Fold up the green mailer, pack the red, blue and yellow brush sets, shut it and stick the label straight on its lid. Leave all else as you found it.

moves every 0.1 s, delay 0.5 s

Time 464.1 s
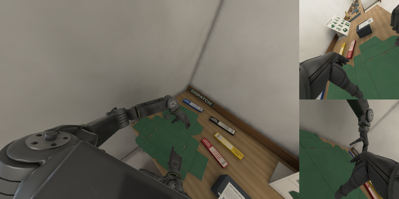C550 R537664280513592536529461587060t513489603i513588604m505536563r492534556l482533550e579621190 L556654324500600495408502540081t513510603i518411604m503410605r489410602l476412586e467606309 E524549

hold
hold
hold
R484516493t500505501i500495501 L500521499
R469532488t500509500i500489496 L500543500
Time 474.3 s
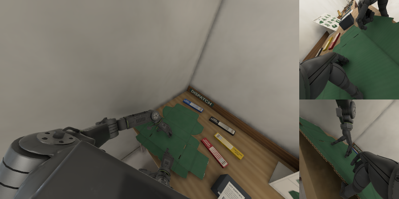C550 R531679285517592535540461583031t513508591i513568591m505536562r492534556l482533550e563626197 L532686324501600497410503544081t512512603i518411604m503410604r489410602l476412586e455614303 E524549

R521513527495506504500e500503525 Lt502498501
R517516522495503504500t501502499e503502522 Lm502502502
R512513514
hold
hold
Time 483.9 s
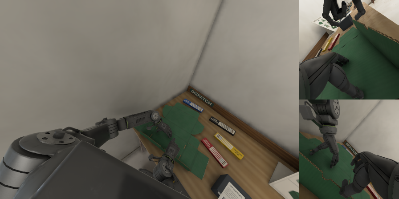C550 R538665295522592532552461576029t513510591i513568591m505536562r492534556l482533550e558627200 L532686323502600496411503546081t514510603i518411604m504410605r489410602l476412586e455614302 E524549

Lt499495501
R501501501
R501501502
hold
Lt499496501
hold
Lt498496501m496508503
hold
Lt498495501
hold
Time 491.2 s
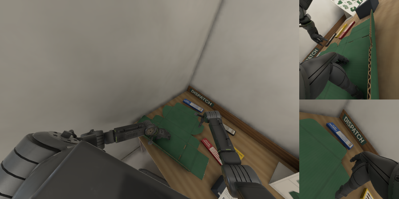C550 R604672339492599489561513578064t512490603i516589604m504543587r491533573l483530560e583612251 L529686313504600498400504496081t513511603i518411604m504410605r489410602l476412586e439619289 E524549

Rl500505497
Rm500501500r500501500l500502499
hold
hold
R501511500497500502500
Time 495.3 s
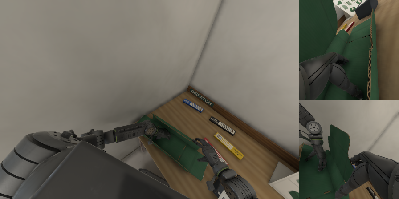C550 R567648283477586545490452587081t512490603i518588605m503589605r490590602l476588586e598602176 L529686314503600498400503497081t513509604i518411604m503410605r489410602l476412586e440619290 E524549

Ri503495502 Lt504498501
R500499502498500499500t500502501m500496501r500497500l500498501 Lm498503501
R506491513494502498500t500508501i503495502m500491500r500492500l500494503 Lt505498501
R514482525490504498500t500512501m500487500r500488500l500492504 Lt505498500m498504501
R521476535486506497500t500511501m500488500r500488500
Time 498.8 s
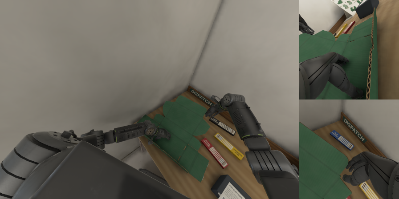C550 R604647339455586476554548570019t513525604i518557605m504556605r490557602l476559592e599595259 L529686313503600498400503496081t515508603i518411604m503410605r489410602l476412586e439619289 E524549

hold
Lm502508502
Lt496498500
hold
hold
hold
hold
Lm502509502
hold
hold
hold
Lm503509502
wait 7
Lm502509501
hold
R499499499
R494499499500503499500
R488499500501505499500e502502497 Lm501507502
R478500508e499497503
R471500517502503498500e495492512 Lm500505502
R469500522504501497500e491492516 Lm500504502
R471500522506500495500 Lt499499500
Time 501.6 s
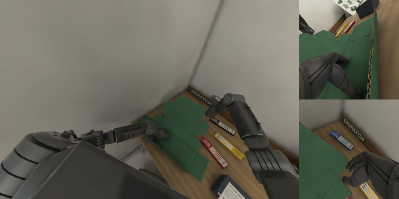C550 R604647340455586476554548570022t512522604i518556605m504556605r490557602l476559592e598595259 L529686313503600498400503495081t512508602i518411604m504412605r489410602l476412586e439619289 E524549

R478499517511500491500 Lm500503502
R486499510515500488500 Lm500502502
R492498503518500486500 Lt500499501
R495497499519500485500 Lm499502501
R495496497520500484500 Lm499501501
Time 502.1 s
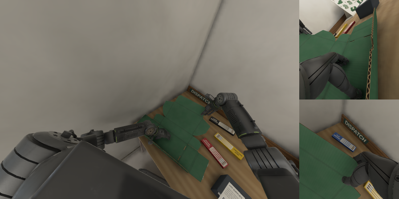C550 R596647344456587480558545568022t512522604i518557605m504556605r490557602l476559592e598593261 L529686313503600498400503496081t512507602i518411604m504413605r489410602l476412586e439619289 E524549

R494496495520500484500
R494496494520500484500e502519474 Lt501499500m499500501
R494496494520499484500 Lm499499501
R494497494520499484500
R494498494520500484500t500501500 Lt502500500m499498500
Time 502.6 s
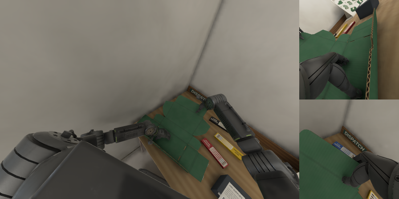C550 R591647349471596497563522574022t512522604i518557605m504556605r490557602l476559592e598597257 L529686313504600498400504496081t512507603i518411604m504413606r489410602l476412586e439619289 E524549

R494499493520500484500
R494500493520500483500t500502500 Lm499498500
R494501493520500483500i499497500 L499506499t503500500m499497500
R495502493520500483500t501503500
R495503494520500483500t501504499
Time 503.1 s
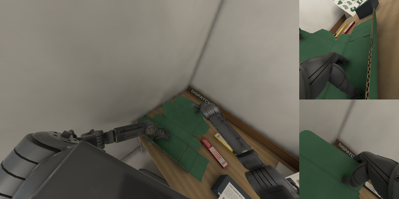C550 R590645348493597523564487576024t512521605i518558605m504556605r490557602l476559592e600604247 L529686313504600498400503496081t512507603i518411604m504413606r489410602l476412586e439619289 E524549

R495503494520500483500t501505499i500495499l501499500e487514487 Lm499496500
R494504494520500483500t500506499i500494499e487513489 Lt503500500
R494504493521500483500e487511492 Lt504500500
R495505493521500483500i500494499
R495506494521500483500t501506499 Lm498496501
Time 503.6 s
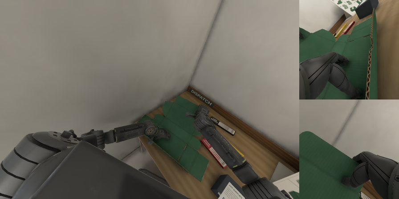C550 R588644346514587548557454568026t512519605i517559606m504557605r490557602l476559592e596611239 L529686313503600498400503496081t512506603i518411604m504412605r489410602l476412586e440619289 E524549

R496507494520500483500t501507499
R495507494520500482500 Lm498496501
R496507494520500483500
R496506495521500483500 Lm499495500
R497506495521500483500
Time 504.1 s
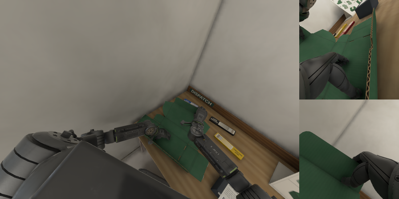C550 R587644345531566568544426551025t512520605i517558605m504557605r490557602l477559592e592616235 L529686314503600498400503496081t512506603i518411604m504411605r489410602l476412586e440619289 E524549

R497506496520500483500e470505521 Lt503501500
R497504497514500487500e474504516
Ri501496500
R499501498504500497500 Lm499496499
hold
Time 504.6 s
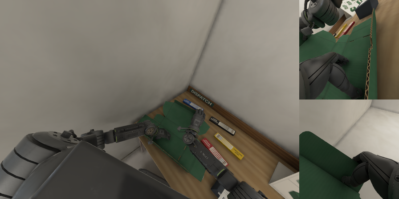C550 R586645343544534583522406526022t513522604i517556605m504557605r490557602l477559592e584618239 L529686314503600498400503496081t513506603i518411604m503411606r489410602l476412586e440619289 E524549

hold
hold
Ri499497499 Lm499499500
hold
Ri499498499 Lm500500501
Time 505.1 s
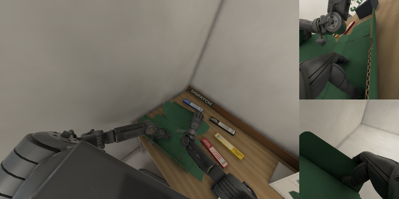C550 R585645342547515587509401512022t513522605i518556605m504557605r490557602l477558592e578619242 L529686314503600498400503496081t514506603i518411604m503410606r489410602l476412586e440619289 E524549

Lt502500500
Ri500499500 Lm500501501
Lt501500500
Rt500503499l500501500 Lm500502501
Rt500503500i500499500
Lm500503501
hold
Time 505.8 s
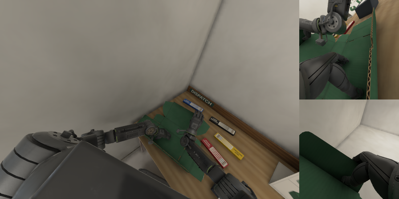C550 R585646342547515587509401512021t513523605i518556605m504557605r490557602l477559592e578619242 L529686313502600498400502496081t514507602i518411604m503408605r489410602l476412586e440619289 E524549

Rt500502499 Lm500504501
Ri500498500 Lt500500501
hold
Lm500505502
hold
Rt499501500
hold
Lt499500499m501505501
hold
Lm501506501
Ri500497500 Lt499499500
hold
Rt500501500
R500500500499501501500t500498500i500500499m500503500r500503500l500503500 Lm501507502
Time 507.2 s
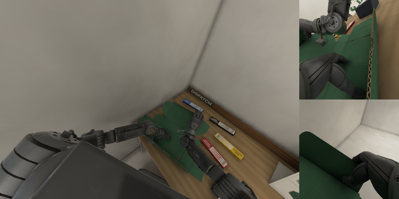C550 R585646342547515587509401512022t513522604i518557605m504557605r490557602l477559592e578619243 L529686313503600498400503496081t514507603i518411604m503409605r489410602l476412586e440619289 E524549

R501499501494501505500t500491500i499507500m500509500r500509500l500508500
R502497502488500510500t500486500i499513500m500512500r500511500l500509500
R503496503484500513500t500488500i499513500r500509500l500507500 Lt498499500
R503495503482500515500t500494500i500510499l500504500
R503494503481500515500i501504499l500503500 Lm500508502
R503494504481499516500i501499500l500503500
R503494504482499516500t500501500i501497500
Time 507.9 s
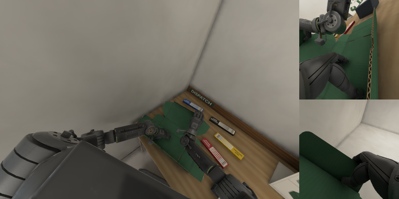C550 R585646342547519586512402515031t512518605i517561605m504562605r490562602l477564592e578619242 L529686313503600498400503496081t514508602i518411604m504409605r489410602l476412586e440619289 E524549

R503494504482499516500l501500500
R503495504482499516500i500498500
R502496504481499516500l501498500
R503497503481500516500l500499500
R503498503481500516500l500499500
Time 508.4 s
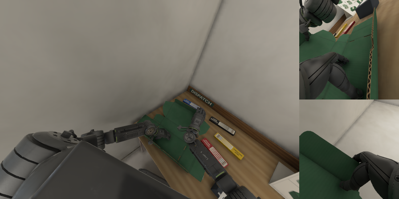C550 R587645344540549577532414539048t512509605i518571605m504569605r490569602l476573592e584620234 L529686313503600498400503496081t513508602i518411604m503410605r489410602l476412586e440619289 E524549

R503498503482500515500 Lm501508502
R504498502483499514500l500499500
R508499499482499515500
R514499494482499515500e523484508 Lm500509502
R525499483484500513500e530483497
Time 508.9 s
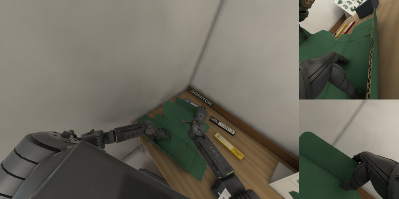C550 R588644345526575561549435558046t512510605i518569605m504569605r490569602l477572592e586619232 L529686313503600498400503496081t513508602i518411604m503410605r489410602l476412586e440619289 E524549

R534498473486500511500
R539498466488500510500 Lt498498501
R533499461489499509500
R510503457489498509500
R485508454488497510500
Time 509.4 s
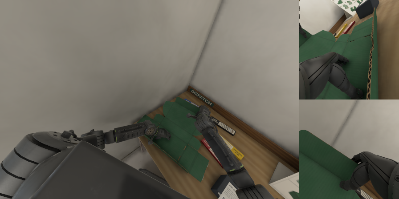C550 R591645344508591542560462571046t512510605i518569605m504569605r490569602l477571592e592615236 L529686313503600498400503496081t513508602i518411604m503410605r489410602l476412586e440619289 E524549

R471517455485498512500 Lt498497500
R469525457483499514500e503500484 Lm501508501
R477532459481500515500e503498486
R487536457481499516500 Lt498498500
R498537452481496516500
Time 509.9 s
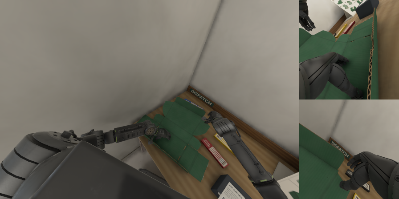C550 R600645329495596527563482576046t512510605i518569605m504569605r490569602l477571592e604609227 L529686313503600498400503496081t513509603i518411604m503411605r489410602l476412586e439619289 E524549

R505537447482493515500
R511534442483489514500 Lm501509502
R513529444486488512500
R510519459490491508500
hold
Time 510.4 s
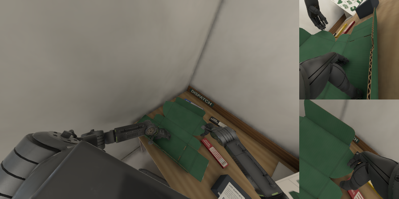C550 R591656312476597504562512578046t512510605i518569605m504569605r490569602l477571592e606608219 L529686313503600497400503496081t513508602i518411604m503410605r489410602l476412586e440619289 E524549

R502503491
hold
R500500499500500500500
hold
hold
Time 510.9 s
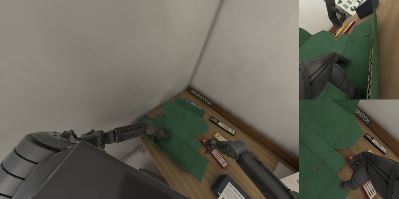C550 R594668291461590482547537580046t512510605i518569605m504569605r490569602l477571592e611602208 L529686314503600498400503496081t513508602i518411604m503410605r489410602l476412586e439619289 E524549

hold
hold
hold
hold
hold
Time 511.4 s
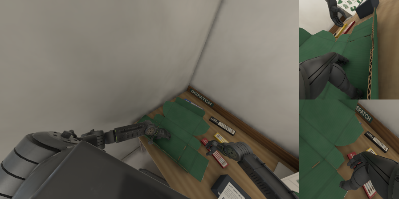C550 R594668289461590480546538580046t512510605i518569605m504569605r490569602l477571592e612601207 L529686314503600498400503496081t513508602i518411604m503410605r489410602l476412586e440619289 E524549

hold
Lm501509503
hold
hold
hold
hold
Lm500509501
hold
hold
hold
hold
hold
Lt499499500
Lt500499500m501508501
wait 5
Lm500508502
hold
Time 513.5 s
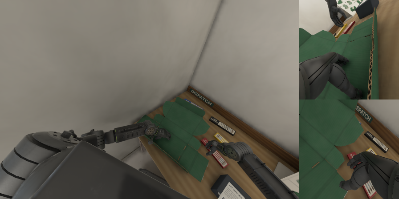C550 R594668289461590480547538580046t512510605i518569605m504569605r490569602l477571592e612601207 L529686314503600498400503496081t512508603i518411604m503411605r489410602l476412586e439619289 E524549

Lt500499500
hold
Lt501499501
hold
hold
hold
Lm501507502
hold
Lt501499500
hold
Lt501499500
Lm500507502
hold
Lt502499500
hold
hold
Lm500507501
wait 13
Lt503499500
hold
hold
Lm500506502
hold
hold
hold
hold
hold
hold
hold
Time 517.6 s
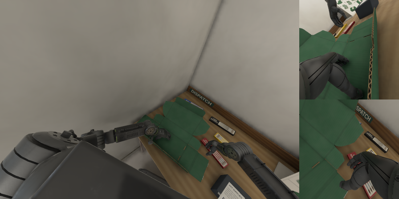C550 R594668289461590480547538580046t512510605i518569605m504569605r490569602l477571592e612601207 L529686314503600498400503496081t513507602i518411604m504410605r489410602l476412586e440619289 E524549

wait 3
R500502502
R503515509498498497500
R505529518496497493500
R500535522495496492500
R492533522496497492500 Lm500507501
R481521515
R474509506501500497500
R472494496505503500500
R474484490508505502500
R474477490510507504500
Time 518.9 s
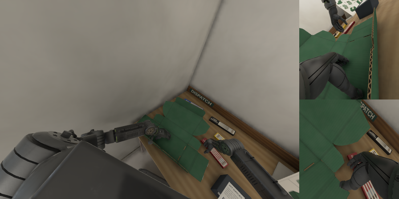C550 R595677295466591476546539580046t512510605i518569605m504569605r490569602l477571592e609605213 L529686314503600498400503496081t513508602i518411604m504410605r489410602l476412586e439619289 E524549

R472476493511507504500 Lm499507502
R469478500510506501500e496504487
R467481506508505499500
R467486513507505497500i500499501
R467492517507505496500
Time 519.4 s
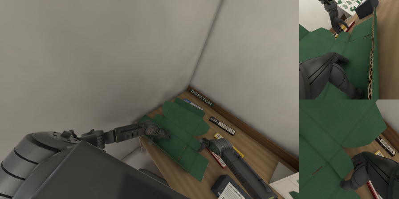C550 R586678296468593480549534580047t512510605i517569605m504569605r490569602l477571592e604610215 L529686313503600498400503496081t513508602i518411604m503410605r489410602l476412586e439619289 E524549

R469499521507505496500
R472505523507505495500i501499500
R476511525506504495500
R480517526506504495500
R486520524506504496500
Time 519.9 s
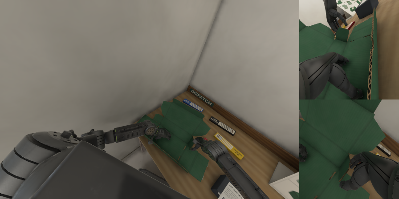C550 R575670298467594494556524579046t512510605i517569606m504569605r490569602l477571592e602612210 L529686314503600498400503496081t513508602i518411604m503410605r489410602l476412586e439619289 E524549

R491521520505504496500i501501500 Lm500507502
R495515513
R497508507502501498500i500502499
hold
Lm500507501
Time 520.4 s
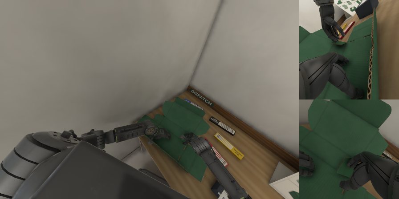C550 R565674309473596505563513577046t512510605i518567606m504569605r490569602l477571592e589620218 L529686313503600498400503496081t513507602i518411604m503410605r489410602l476412586e440619289 E524549

hold
R501498498500500501500m499500500
R504488489498498502500i500500501
R509476478495496504500
R519468468493495506500e537481478
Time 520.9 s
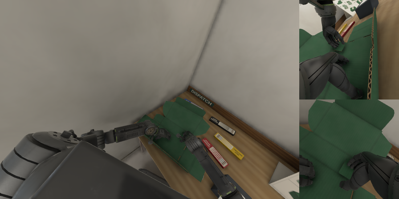C550 R564678312476597509564509576046t512510605i518569605m504569605r490569602l477571592e586622220 L529686314503600498400503496081t514507602i518411604m503410605r489410602l476412586e440619289 E524549

R526467462493494506500e542475473
R523471458497494503500m501500500e538474466
R514477455502495498500
R500485453509496493500
R488491452514496489500
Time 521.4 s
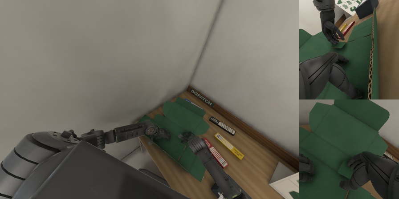C550 R566674308474596506563513577046t512510605i518569606m503569605r490569602l477571592e588620218 L529686313503600498400503496081t514507602i518411604m504410605r489410602l476412586e440619289 E524549

R479495452518496486500
R475496452520496485500
R474496452521496485500e479491444 Lm500507502
R474497453522496485500e477489447
R475501457521496486500
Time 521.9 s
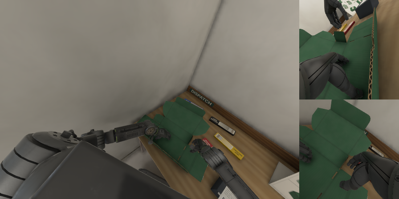C550 R571664292474596505557511581046t512510605i518569606m504569605r490569602l477571592e601612203 L529686314503600498400503496081t514508602i518411604m503410605r489410602l476412586e439619289 E524549

R477507462518496487500
R483521475513497491500
R491533489
R502532506502499499500 Lm500507502
R511523519498501501500
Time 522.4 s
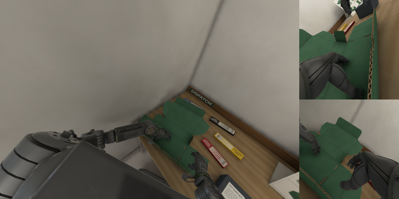C550 R563663274494595531552477582046t512510605i518569606m504569605r490569602l477571592e595609182 L529686314503600498400503496081t514507602i518411604m503410605r489410602l476412586e440619290 E524549

R515512529495503503500
R515504535493504504500
R509500539492505505500e504515532
R503498540492505505500t501501500
R493498540491505506500
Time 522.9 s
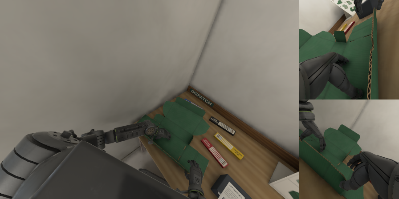C550 R560672269501590543547461579046t512510605i518569606m504569605r490569602l477571592e586609174 L529686314503600498400503496081t513507602i518411604m503410605r489410602l476412586e440619290 E524549

R485499537491505506500t502502500
R475498529491505506500
R468498520492505506500t503502500
R465498510492504506500t503502500
R464500503493504506500t503502500 Lm500507501
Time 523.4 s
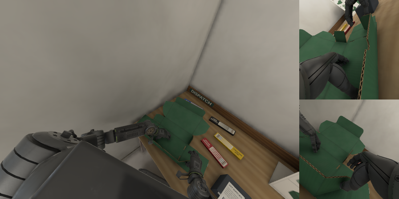C550 R564674282498594535554471579048t511509605i518569606m504569605r490569602l477571592e586615184 L529686314503600498400503496081t513507602i518411604m503410605r489410602l476412586e440619290 E524549

R466503498493504505500e477510509
R469505495494504505500t502501500
R479505495t502500500
R488503496
Rt501499500
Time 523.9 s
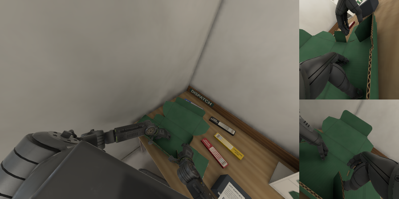C550 R554674291492597524561485578046t512510604i518569606m504569605r490569602l477571592e579622195 L529686314503600498400503496081t514507602i518411604m503410605r489410602l476412586e440619289 E524549

R498500499499500500500t500498500
hold
R502499501t500497500
R512495504503499498500t499497500
R525490507505497496500
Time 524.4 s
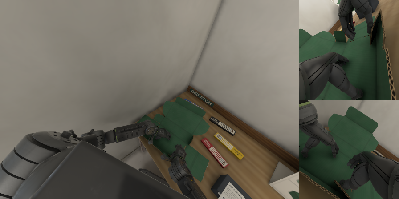C550 R544675290488598519564493576044t514512604i518569606m504569605r490569602l477571592e571625198 L529686314503600498400503496081t514507602i518411604m503410605r489410602l476412586e440619289 E524549

R535485505507496495500 Lm500508502
R539480502507495494500
R535471497507496495500e535484487 Lt501500500
R528464493506497496500t499500500
R518470493504498497500
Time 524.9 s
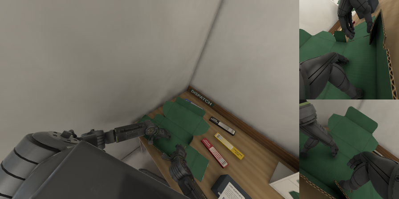C550 R546674290489598519564492577046t514510604i518569606m504569605r490569602l477571592e572625198 L529686314503600498400503496081t514507602i518411604m503410605r489410602l476412586e440619289 E524549

R509481496t500501500
hold
hold
R500499500
hold
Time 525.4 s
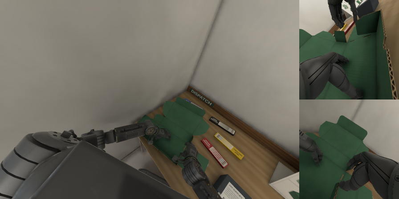C550 R559664290494596527559481579047t513509604i518569606m504569605r490569602l477571592e583620194 L529686314503600498400503496081t514508602i518411604m503410605r489410602l476412586e440619289 E524549

hold
hold
R499500499 Lm500507502
hold
hold
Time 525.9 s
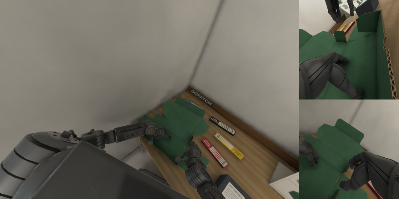C550 R561661290495596528558480579046t513510604i518569606m504569605r490569602l477571592e586618192 L529686314503600498400503496081t514508602i518411604m503410605r489410602l476412586e440619289 E524549

hold
hold
hold
hold
hold
hold
Lm500507501
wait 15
Lm501506502
hold
hold
hold
hold
hold
hold
Lt500499501
Lm500507502
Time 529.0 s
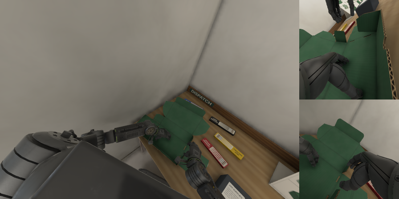C550 R561661290495596528558480579046t513510604i518569606m504569605r490569602l477571592e586618192 L529686314503600498400503496081t514507602i518411604m504410605r489410602l476412586e440619289 E524549

hold
Lt500499500
hold
Lm500506501
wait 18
Lm501507501
hold
hold
Lm501507502
R499496500 L498502499t499492503i500502501m500507501r500503500l500502501
R500478500 L498484499t499485502i500508501m500510500r500508500l500506503
R500461500 L498462499499500501500t499482502i500512501m500513500r500512500l500508504
R501462500500501500500 L497444497499498499500t500488500i500512500m500512500r500512500
L494439494499496498500t500492499i500511499m500512500r500512500l501506503
L490450490498492496500t500493500i500511500m500512500r500512500l501509502
L487465488497489494500t500492500i500513500m500512500r500512500l500513502
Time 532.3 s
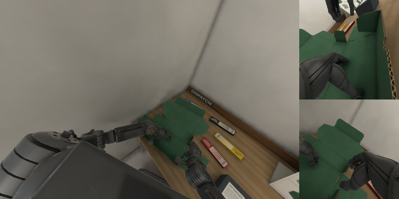C550 R561659290495596528558480579046t513510604i518569606m504569605r490569602l477571592e586618192 L529685313502600497400502496075t513502604i518414605m504415605r490413602l476415587e439619289 E524549

R499499499 L483479485496486493500t500495500i500504500m500501500r500506500
L481488483496483491500t502479495i500512498m500505499r500505500l500508500
L479493481495481490500t500499500i500503500m500504500r500503500l500502500
L477496479495480490500t500494499i500505500m500505500r500504500l500504500
L477497478495479489500t501484495i500511498m500508499l500502500
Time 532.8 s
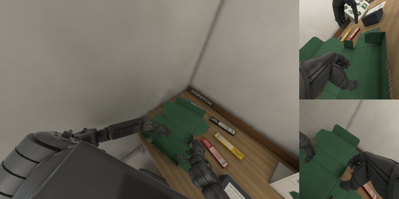C550 R561650289495596528559480579046t513510604i518569606m504569605r490569602l477571592e588618192 L527667311505600496401504490043t513487604i518431605m504432605r490430602l477426592e433617290 E524549

L477498478495479489500t499505501i500499500m500501500
L477498478495479489500
L478499479495479490500
L481503481496481491500t500507501i500497501
L485509484496483492500
